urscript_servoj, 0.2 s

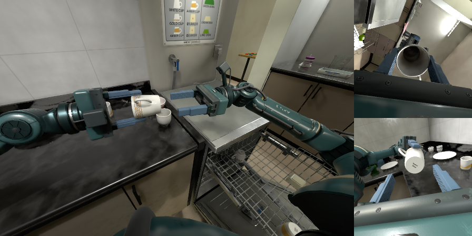R joints 50 61 -41 117 -30 47 117, 394 -94 1059, 0 100 0, 100 0 -1, 81. L joints 75 58 -69 128 114 -17 80, 401 13 1060, 24 -97 -8, 27 -1 96, 61. Torso joints 283. Base. Head -14 37. Camera 114 -21 1225, 78 -19 -60, -24 -97 0
servoj([0.8747, 1.0660, -0.7177, 2.0454, -0.5267, 0.8229, 2.0438]) # right
rq_move(66) # right
servoj([1.3146, 1.0106, -1.2098, 2.2404, 1.9845, -0.2987, 1.4047]) # left
rq_move(115) # left
set_torso([0.283])
set_base([0.000, 0.000, 0.0000])
set_head([-0.2445, 0.6449])

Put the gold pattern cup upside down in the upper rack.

servoj([0.9006, 1.0284, -0.7416, 2.0318, -0.5632, 0.8035, 2.0671]) # right
servoj([1.3559, 0.9968, -1.2617, 2.2423, 1.9204, -0.2625, 1.4707]) # left
rq_move(127) # left
set_head([-0.2424, 0.6446])
